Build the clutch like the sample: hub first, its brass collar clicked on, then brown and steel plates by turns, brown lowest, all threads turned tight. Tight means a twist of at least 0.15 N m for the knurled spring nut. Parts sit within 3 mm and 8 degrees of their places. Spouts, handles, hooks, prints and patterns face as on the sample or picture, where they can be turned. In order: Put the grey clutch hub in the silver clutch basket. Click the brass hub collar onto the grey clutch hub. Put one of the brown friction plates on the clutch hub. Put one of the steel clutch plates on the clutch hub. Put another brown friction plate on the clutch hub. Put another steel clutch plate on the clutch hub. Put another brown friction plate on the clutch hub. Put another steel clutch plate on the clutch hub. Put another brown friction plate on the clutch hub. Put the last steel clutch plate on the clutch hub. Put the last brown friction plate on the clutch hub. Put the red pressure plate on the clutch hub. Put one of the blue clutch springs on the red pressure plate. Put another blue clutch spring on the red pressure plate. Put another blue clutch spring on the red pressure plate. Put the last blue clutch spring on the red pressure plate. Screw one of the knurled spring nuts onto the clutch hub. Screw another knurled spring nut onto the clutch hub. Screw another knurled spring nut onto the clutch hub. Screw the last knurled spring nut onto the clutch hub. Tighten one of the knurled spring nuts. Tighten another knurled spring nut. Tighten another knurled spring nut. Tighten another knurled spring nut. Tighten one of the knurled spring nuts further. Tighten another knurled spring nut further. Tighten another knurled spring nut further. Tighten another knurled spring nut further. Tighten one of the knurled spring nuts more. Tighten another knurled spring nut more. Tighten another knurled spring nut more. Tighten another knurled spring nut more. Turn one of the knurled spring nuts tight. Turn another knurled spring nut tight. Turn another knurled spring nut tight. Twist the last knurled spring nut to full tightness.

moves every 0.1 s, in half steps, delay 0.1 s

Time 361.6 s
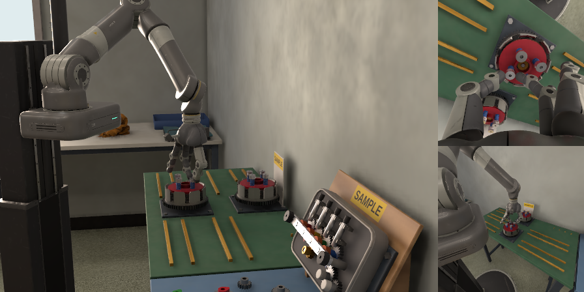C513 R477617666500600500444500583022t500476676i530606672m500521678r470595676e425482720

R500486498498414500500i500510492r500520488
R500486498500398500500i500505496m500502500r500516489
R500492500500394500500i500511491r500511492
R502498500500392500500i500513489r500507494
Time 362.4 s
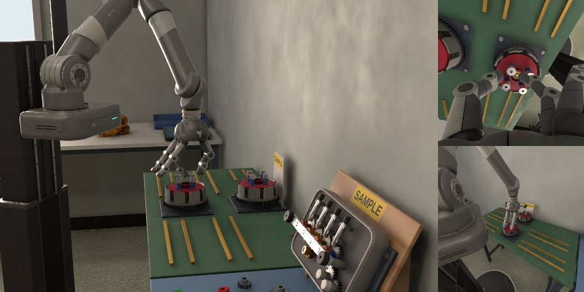C513 R477614667500600500413500451031t500472676i530620661m500526678r470620661e429465700

R501500510500388500500t500503499m500496499
R501500512500388500500t500500501i500505496m500501500r500505496
R499498514500386500500
R499498514500386500500t500499500i500505496m500502501
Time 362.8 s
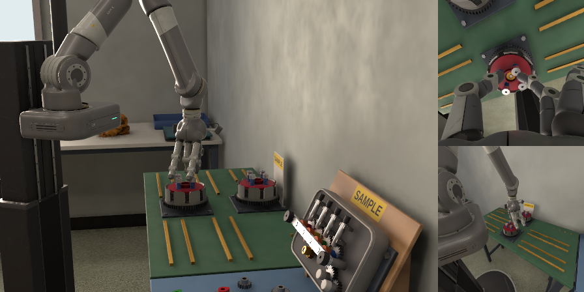C513 R477614669500600500482500402026t500474676i530621661m500523677r470621661e431459689

R499500514500386500500i500502498
R499500514500386500500e509490467
R499500514500388500500i500501499
R499500516500386500500
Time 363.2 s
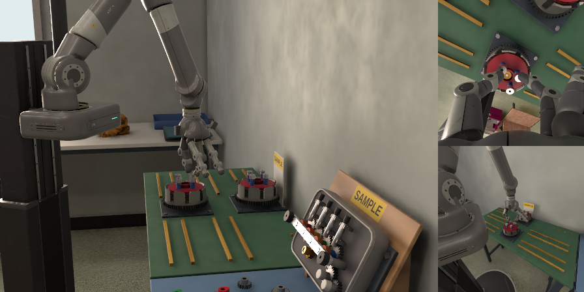C513 R477614672500600500566499425029t500473676i530623658m500525678r470625657e433456681

R501500514500386500500
R499498514500388502500
R499498514500388502500
R499500512500386500500
